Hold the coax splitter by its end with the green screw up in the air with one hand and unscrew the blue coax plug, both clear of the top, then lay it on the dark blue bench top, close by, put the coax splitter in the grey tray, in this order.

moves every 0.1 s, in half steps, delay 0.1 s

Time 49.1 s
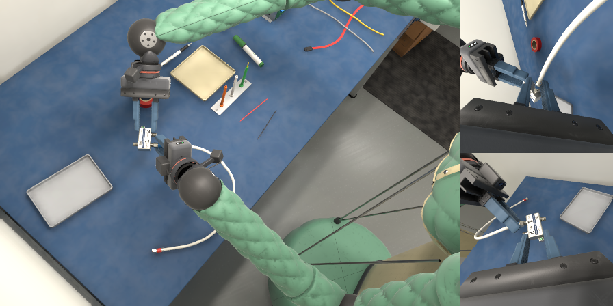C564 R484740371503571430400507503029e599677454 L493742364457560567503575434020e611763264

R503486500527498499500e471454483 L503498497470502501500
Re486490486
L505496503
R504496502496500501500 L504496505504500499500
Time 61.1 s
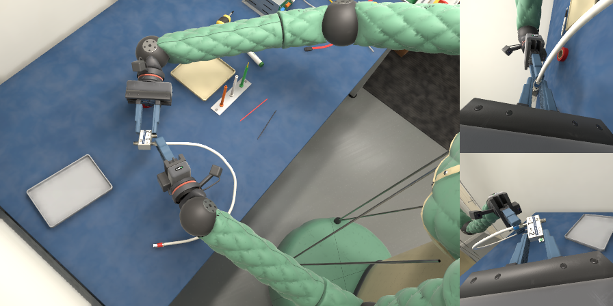C564 R485745370499517402400507502029e608707441 L493741365454513588507599489021e628764260

R503498500 L501494502503500500500
R503492500520500499500 L503496503481502502500e475500510
R503482503553496499500 L503500503451504503500
R502474506574494499500e460386558 L504502502430506502500
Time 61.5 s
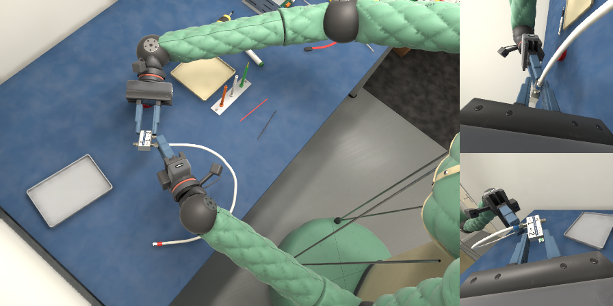C564 R485744370499528404400508503029e608706442 L493741365455522587506598479021e627764260

R501472504583492498500e443362544 L502504496417506502500
R500470503580494497500e437362520 L501502494420506503500
R500474500564496497500e445388498 L499500493436504503500
R503480500547496498500e455422485 L502498493453502502500
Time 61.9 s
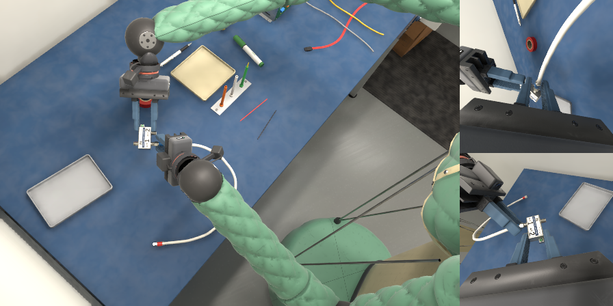C564 R484739371504576435400507503029e599678454 L493742365457564563502571430020e609763260

R503486500527496499500e471456483 L503498497472502500500
R503490500511498501500 L504496502487502500480
R506494501503500500500
hold
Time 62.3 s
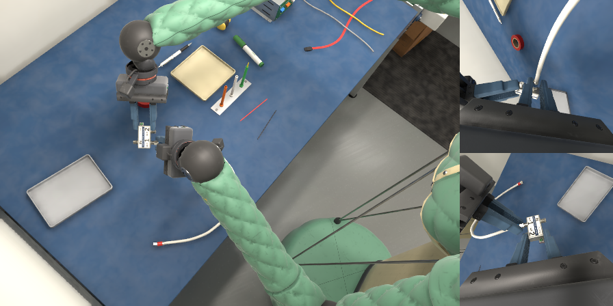C564 R484738371505587450400507503029e594665453 L493742364457575551501557418011e599761260

hold
R503498500489500499500 L503498500510500500500
R503506503462502500500 L503498503537498498500
R505516503439502501500 L505496506560496498500
